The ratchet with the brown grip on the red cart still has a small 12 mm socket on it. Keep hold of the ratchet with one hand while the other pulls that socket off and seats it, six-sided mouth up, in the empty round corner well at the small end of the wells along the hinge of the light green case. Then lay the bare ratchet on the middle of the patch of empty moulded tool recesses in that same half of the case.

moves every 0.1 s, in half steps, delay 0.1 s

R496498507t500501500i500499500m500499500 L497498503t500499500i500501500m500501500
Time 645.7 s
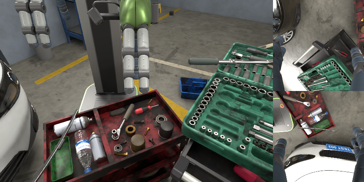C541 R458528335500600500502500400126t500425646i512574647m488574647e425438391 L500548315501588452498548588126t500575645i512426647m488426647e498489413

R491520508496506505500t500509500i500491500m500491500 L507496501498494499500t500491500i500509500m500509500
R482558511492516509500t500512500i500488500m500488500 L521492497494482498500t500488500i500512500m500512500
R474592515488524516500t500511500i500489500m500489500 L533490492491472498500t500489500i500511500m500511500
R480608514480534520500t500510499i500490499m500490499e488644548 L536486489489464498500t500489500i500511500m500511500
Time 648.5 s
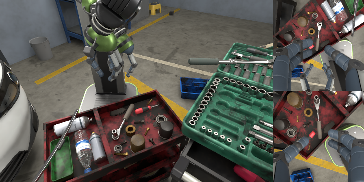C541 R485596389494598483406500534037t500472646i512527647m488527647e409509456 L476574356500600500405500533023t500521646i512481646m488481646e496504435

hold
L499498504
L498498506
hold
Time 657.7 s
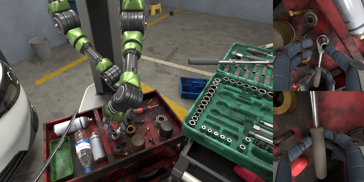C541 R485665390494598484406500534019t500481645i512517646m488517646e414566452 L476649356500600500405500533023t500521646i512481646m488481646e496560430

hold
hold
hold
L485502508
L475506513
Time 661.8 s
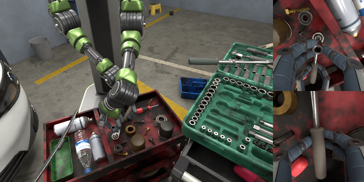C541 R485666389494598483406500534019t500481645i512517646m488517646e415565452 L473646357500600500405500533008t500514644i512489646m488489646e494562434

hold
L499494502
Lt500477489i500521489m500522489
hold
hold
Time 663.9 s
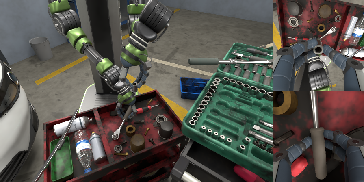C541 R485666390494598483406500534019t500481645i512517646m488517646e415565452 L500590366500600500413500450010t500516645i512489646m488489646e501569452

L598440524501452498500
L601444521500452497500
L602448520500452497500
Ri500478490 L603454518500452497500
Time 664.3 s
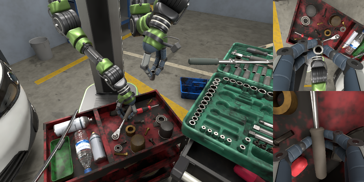C541 R485666390494598483406500534019t500481645i512517646m488517646e415565452 L516580369500600500431500428010t500516645i512489646m488489646e505569452

L606460515501452498500
L607466514501452498500
L607472511500450500500
L605478507500450500500
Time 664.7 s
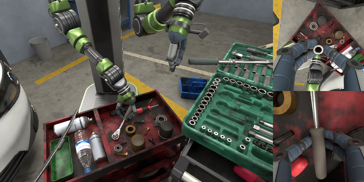C541 R485666390494598483406500534019t500481645i512517646m488517646e415565452 L534573372500600500454500411010t500516645i512489646m488489646e511568450

L604484503498452499500
L602490499500452497500
L600496494500452497500
L598502487500452497500
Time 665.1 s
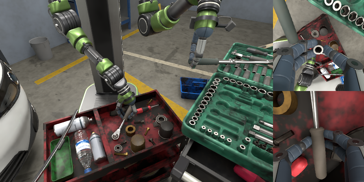C541 R485666390494598483406500534019t500481645i512517646m488517646e415565452 L550571372499600500478500403010t500516645i512489646m488489646e517566447

L594508484500452497500
L585512481500456497500
L572514481498460499500
L547510488498474499500
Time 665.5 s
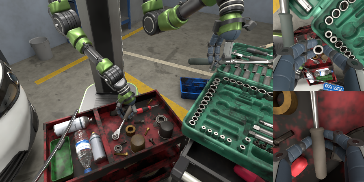C541 R485666390494598483406500534019t500481645i512517646m488517646e415565452 L569572370500600500509500400010t500516645i512489646m488489646e523563444

L524504494
hold
hold
hold
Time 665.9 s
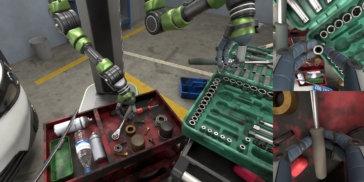C541 R485666390494598483406500534019t500481645i512517646m488517646e415565452 L575573368500600500520500402010t500516645i512489646m488489646e525562443

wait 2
L496508505495498493500
L495518509491498486500
L495526509489498491500
L499526507490500499500
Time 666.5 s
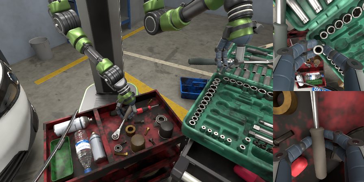C541 R485666390494598483406500534019t500481645i512517646m488517646e415565452 L575575368503600498521497402010t500516645i512489646m488489646e523563445

L500524503492500503500
L500522503493500505500
L499516502
L497510500
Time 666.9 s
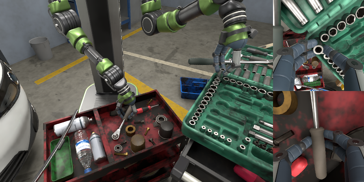C541 R485666390494598483406500534019t500481645i512517646m488517646e415565452 L575579369503600493521492403010t500516645i512489646m488489646e520565449

L497506500
hold
hold
hold
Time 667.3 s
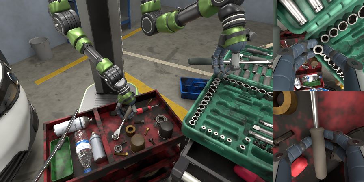C541 R485666390494598483406500534019t500481645i512517646m488517646e415565452 L575581368503600492521492403010t500516645i512489646m488489646e520566449

L497498503
L499500504
L499502504498500499500
L497502503
L497502503
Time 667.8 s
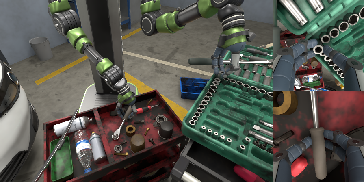C541 R485666390494598483406500534019t500481645i512517646m488517646e415565452 L575582369503600492521491403010t500516645i512489646m488489646e520566450

L500500503
L500500503501500498500
Rt500524490m500478490 L500500503503500497500
L496500499505500494500
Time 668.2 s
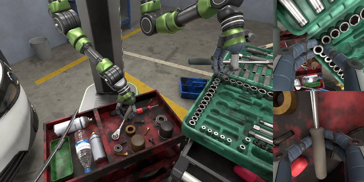C541 R485666390494598483406500534019t500481645i512517646m488517646e415565452 L575582369503600492521491403010t500516645i512489646m488489646e519566450

L494500498508500491500
hold
L494498500502500494500
hold
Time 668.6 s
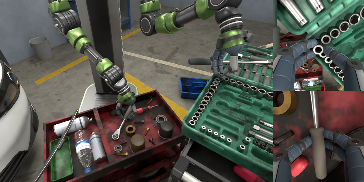C541 R485666390494598483406500534019t500480645i512516646m488516646e415565452 L575583368507600495521494402010t500516645i512489646m488489646e519566449

hold
hold
Lt500491497i500507497m500508497
Lt500497499i500503499m500503499
Lt500501500i500499500m500499500
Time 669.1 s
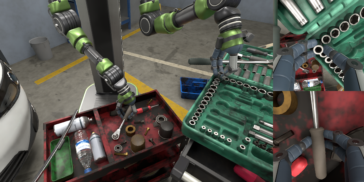C541 R485666390494598483406500534019t500480645i512516646m488516646e415565452 L575583369508600495521494402010t500516646i512489646m488489646e518566449

Lt500502500i500498500m500498500
Lt500503500i500496500m500496500
Lt500503500i500496500m500496500
Lm500496500
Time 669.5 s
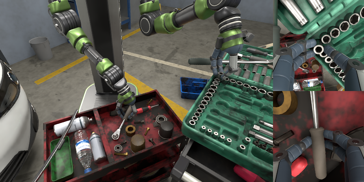C541 R485666390494598483406500534019t500480645i512516646m488516646e415565452 L574583369508600495521494402016t500519646i512486646m488487646e518566449

Lt500501500m500496501
Lt500499500
L499496502
L499492502
L499484502m500497500
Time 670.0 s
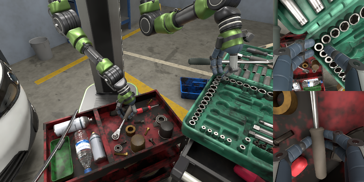C541 R485666390494598483406500534019t500480645i512516646m488516646e415565452 L574582369508600495521494402019t500520646i512484646m488484646e518566449

L499474502i500498500
L499462502
L497458500i500498500
L497468500
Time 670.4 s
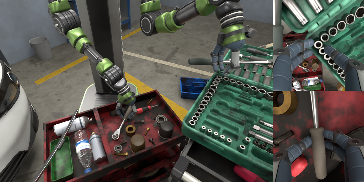C541 R485666390494598483406500534019t500480645i512516646m488516646e415565452 L575578368508600495521493402021t500519646i512483647m488482646e519566448

L499482502i500499500
L499492502
hold
hold
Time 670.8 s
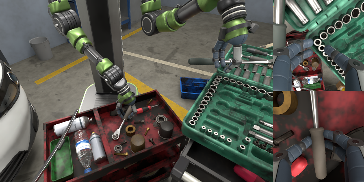C541 R485666390494598483406500534019t500480645i512516646m488516646e415565452 L575575368508600495521494402021t500519646i512482647m488482646e520565447

hold
Rt500513496i500489496m500489496 L475482505504524474500
Rt500501500i500499500m500499500 L450468509506550447500
Rt500498500i500501500m500501500 L427458511509570428500
R499498502t500497500i500502500m500502500 L420458513513576424500
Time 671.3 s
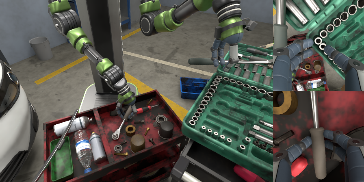C541 R485665390494598483406500534020t500480645i512517646m488517646e415565452 L572573369519598495509493401021t500519646i512482647m488482646e517566448

R499490502t500497500i500503500m500503500 L417464513516576424500
R499478502t500494500i500508500m500509500 L416472514519578426500
R499464502t500494500m500508500 L415480516523578427500
R497450500500502497500t500497500i500506500 L413486515525580429500
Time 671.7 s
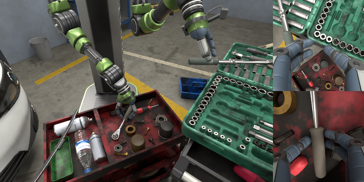C541 R485664390494598484406500534028t500475645i512521646m488521646e414566452 L559567370556582486465508407021t500519646i512482647m488482646e505571459

R492430501494502489500 L412494513528580429500
R480414499485504481500 L410500515529580430500
R456402496477508475500 L410508515531580431500
R430402492474512472500 L410512515532580433500
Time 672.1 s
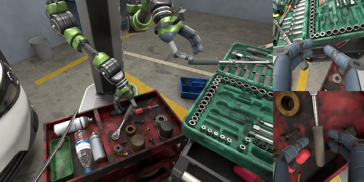C541 R484654389499598481406506535037t500472645i512526646m488527646e406569458 L545565372574557465437542435021t500519646i512482647m488482646e498573473

R407410488477516475500 L412520513535580432500
R391422485480520480500 L414526513537580434500
R383436483483524486500 L414536513537580434500
R377448480486526488500 L417542513535582435500
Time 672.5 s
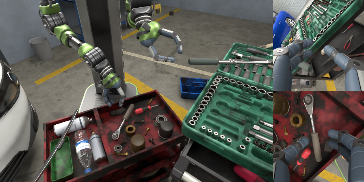C541 R473640388510594469411522539037t500472645i512527646m488527646e389573472 L532567374572539443438573471021t500519646i512482647m488482646e496572488

R374458480488528492500 L417548513537582436500
R372464479490530494500 L420552513537582436500
R370468479491532495500 L421560511538582438500
R370472479493532496500 L424566511538582438500
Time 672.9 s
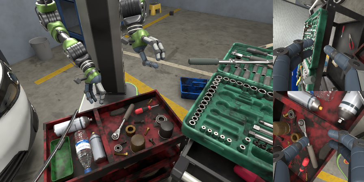C541 R450631384511591460421532551037t500472645i512527646m488527646e380572484 L516575375549529418472594517021t500519646i512482647m488482646e498570499

R370476479494534498500 L426572509538582438500
R377482480494534500500 L428578509540584439500
R412488485494526500500 L431586506541584440500
R451494492 L434592506541584440500
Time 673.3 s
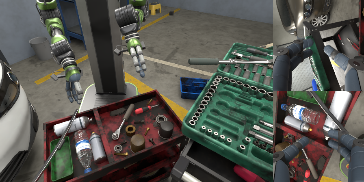C541 R429626380505589455432536564037t500472645i512527646m488527646e378570494 L503587376518536409521589540021t500519646i512482647m488482646e501569503

L438600504543584442500
L444604504546582442500
L449610504547582443500
L453614502550582443500
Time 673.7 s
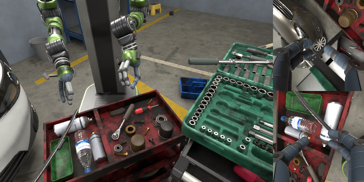C541 R422626379502588453437537568037t500472645i512527646m488527646e378570496 L491604377491557418568564537021t500519646i512482647m488482646e502570500

L459620501553580445500
L464622498556578448500
L470624498560576449500
L477624496565576450500
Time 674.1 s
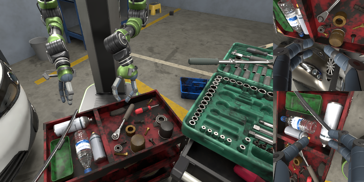C541 R422626379501588453436537568037t500472645i512527646m488527646e378570496 L484625378482582446595529512021t500519646i512482647m488482646e500572488

L484622497569572451500
L489614498568566456500
L493578499550546470500
L496540502527524484500
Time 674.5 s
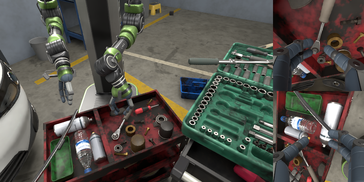C541 R422626379501588453436537568037t500472645i512527646m488527646e378570496 L481646378494599488597503476021t500519646i512482647m488482646e494572468

L500512503
hold
hold
hold
